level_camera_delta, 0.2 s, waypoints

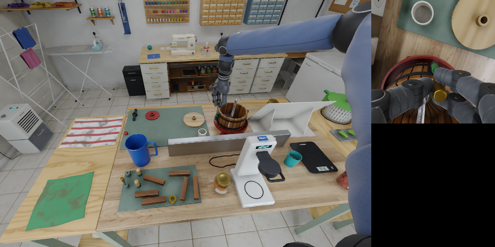R 207 589 798, 1 100 3, -35 -3 94, 0, tips 0 -10 176, 15 10 177, -15 9 177. Base. Head -9 43. Camera 814, 0 69 73, 100 0 0

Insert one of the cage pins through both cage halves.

R500513501500500500500t500503499i500497499m500499500 B500500500
